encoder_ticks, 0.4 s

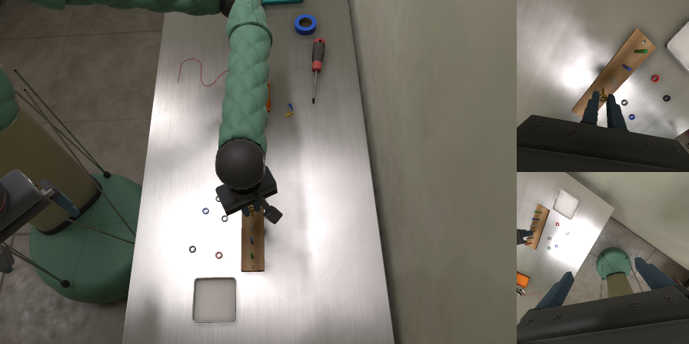R joints 150 6 -138 125 142 -42 66, 541 43 323, 0 0 -100, 0 -100 0, 110. L joints 38 57 -44 117 66 -100 27, 654 351 59, 0 0 -100, -34 -94 0, 15. Torso joints 732. Camera 941 170 905, -36 27 -89, 71 70 -7
3755,2118,479,3467,3669,1573,2798,110,2476,2701,1550,3382,2803,910,2351,15,732

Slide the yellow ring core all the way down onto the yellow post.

3755,2118,479,3466,3669,1573,2798,110,2458,2698,1540,3371,2782,932,2344,0,732
